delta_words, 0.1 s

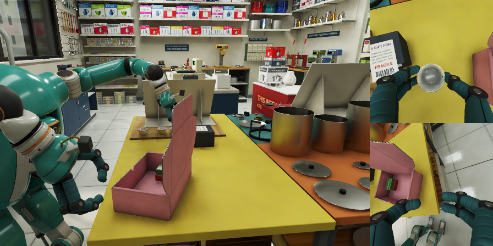R -168 270 424, 49 81 33, -3 39 -92, 36, tips 0 -27 129, 12 26 130, -12 26 131. L -24 297 971, 43 90 -10, -24 1 -97, 42, tips 0 30 145, 12 -29 147, -12 -29 146. Base. Camera 1254, 0 29 96, 100 0 0

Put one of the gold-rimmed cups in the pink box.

R right 0 close 1t500500501i500500500m500500500 L left 22 up 1 near 61 tipaway 0 close 15t500495499i500505499m500504499 B500500500
